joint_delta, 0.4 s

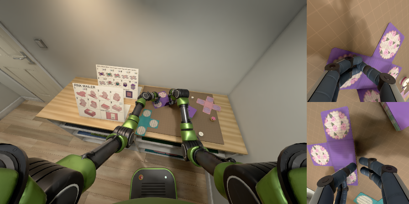R joints -3 20 92 15 -63 162, 677 -154 92, 17 6 -98, -92 -34 -18, 6, tips 0 -11 146, 12 11 147, -12 12 146. L joints -14 32 54 55 -40 116, 737 -44 23, 28 -33 -90, 59 -69 43, 0, tips 0 6 145, 12 0 144, -12 0 144. Torso joints 628. Base. Head 0 52. Camera 107 0 807, 62 0 -78, 0 -100 0

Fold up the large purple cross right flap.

R500498501500499499494t500504499i500496499m500492500 L498497515480490523500t500500498i500494501m500494501 B500500500
